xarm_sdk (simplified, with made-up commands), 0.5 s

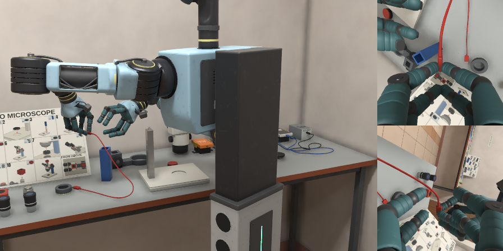R 401 161 251, 4 91 -42, -9 42 90, 35, tips 19 -26 131, 19 25 131, -19 25 131, -19 -25 131. L 468 217 240, 16 -40 -90, -19 89 -42, 0, tips 19 8 131, 19 -8 131, -19 -4 131, -19 7 130. Base. Camera -799 861 607, 72 -65 -25, -68 -74 -1
right.set_servo_cartesian([401.2, 160.5, 251.3, 115.1, 5.6, -179.7])
right.set_gripper_position(267)
right.move_thumb(18.7, -25.9, 131.3)
right.move_index(18.6, 25.4, 131.2)
right.move_middle(-18.6, 25.4, 131.0)
right.move_ring(-18.6, -25.5, 131.3)
left.set_servo_cartesian([467.9, 217.0, 240.4, -154.9, 3.9, -166.1])
left.set_gripper_position(3)
left.move_thumb(18.7, 8.2, 130.7)
left.move_index(18.6, -8.4, 131.4)
left.move_middle(-18.6, -3.7, 130.7)
left.move_ring(-18.6, 6.6, 130.4)
base.move(0.0, 0.0, 0.0)

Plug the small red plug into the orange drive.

right.set_servo_cartesian([401.8, 170.8, 244.2, 114.7, 5.4, -180.1])
right.set_gripper_position(269)
right.move_thumb(18.7, -26.0, 130.5)
right.move_index(18.6, 25.9, 131.1)
right.move_middle(-18.6, 25.2, 130.9)
right.move_ring(-18.6, -25.1, 131.1)
left.set_servo_cartesian([467.8, 216.8, 240.3, -154.9, 3.8, -166.2])
left.move_thumb(18.7, -7.7, 123.2)
left.move_index(18.6, 16.6, 117.4)
left.move_middle(-18.6, 18.4, 117.0)
left.move_ring(-18.6, -14.8, 117.9)
